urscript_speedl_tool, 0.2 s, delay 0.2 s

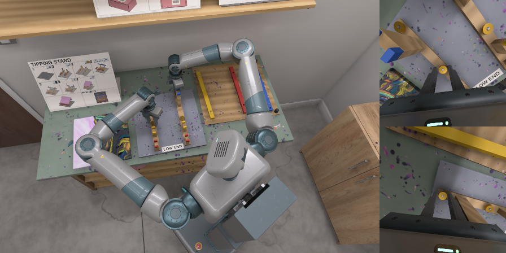R -62 1177 840, 0 100 0, 35 0 -94, 35. L -192 1177 639, 0 100 0, 92 0 -40, 35. Base. Camera 1228, 1 89 46, 100 -1 0

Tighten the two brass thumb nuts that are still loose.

speedl(in_tool([0.002, 0.002, -0.002, -0.01, 0.00, -1.92]), a=5) # right
rq_move(185) # right
speedl(in_tool([0.000, 0.000, 0.000, 0.00, 0.00, -1.88]), a=5) # left
rq_move(185) # left
set_base([0.000, 0.000, 0.00])
